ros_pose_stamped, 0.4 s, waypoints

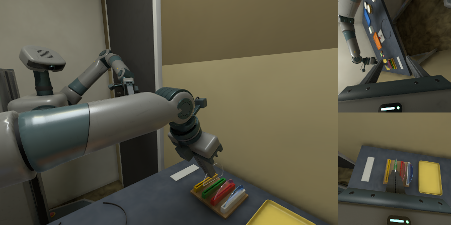R 517 -622 84, 54 10 -84, 18 -98 0, 0. L 403 -250 203, -9 -79 -61, 13 60 -79, 85. Camera 225 -921 359, 46 86 -23, 88 -47 -1
right_pose: {position: {x: 0.5166, y: -0.6219, z: 0.0837}, orientation: {x: -0.955, y: -0.088, z: -0.283, w: 0.028}}
right_gripper: {position: 0.0003}
left_pose: {position: {x: 0.4026, y: -0.2496, z: 0.2030}, orientation: {x: -0.077, y: -0.893, z: 0.443, w: 0.012}}
left_gripper: {position: 0.0851}

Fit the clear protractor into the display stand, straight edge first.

right_pose: {position: {x: 0.5173, y: -0.6234, z: 0.0757}, orientation: {x: -0.955, y: -0.088, z: -0.283, w: 0.025}}
right_gripper: {position: 0.0000}
left_pose: {position: {x: 0.4028, y: -0.2495, z: 0.2027}, orientation: {x: -0.078, y: -0.893, z: 0.443, w: 0.013}}
